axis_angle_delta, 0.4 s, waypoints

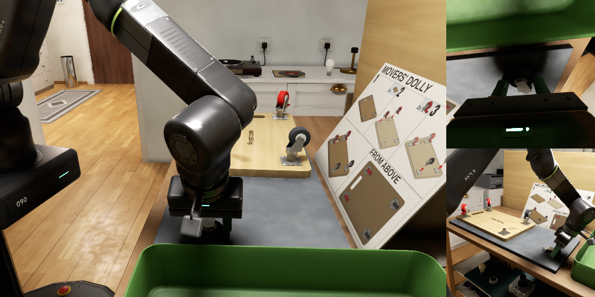R 603 -89 35, -8 33 -94, -97 -22 0, 49. Camera 759 -538 400, -26 88 -40, 96 28 0

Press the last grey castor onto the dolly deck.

position: 0.0 0.3 1.4; rotation: -0.88 -0.07 0.47 1.1; gripper: 3.6
